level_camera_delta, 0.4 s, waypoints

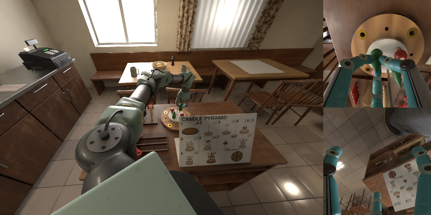R 426 280 -46, 0 100 0, -56 0 83, 142, tips 0 -82 147, 71 41 147, -71 41 147. L 151 547 638, -6 100 5, 62 8 -78, 11, tips 0 13 146, 13 -7 146, -12 -7 146. Base. Head 56 41. Camera 671, 0 66 75, 100 0 0

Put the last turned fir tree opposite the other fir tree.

R500500500 L495505500498500495489t500491496i489507494m512506493 B500500500 E499500
